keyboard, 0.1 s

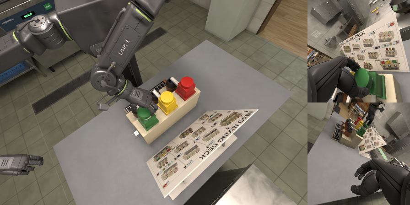R -509 549 62, 0 100 0, 100 0 5, 22, tips 13 22 104, 20 57 105, 6 56 105, -9 34 55, -18 33 50. L -85 491 231, -2 100 0, -98 -2 20, 46, tips 13 -10 105, 21 -68 105, 6 -69 105, -8 -36 47, -18 -35 42. Base. Camera 750, -9 88 47, 99 10 0

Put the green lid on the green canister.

L> f3 x15
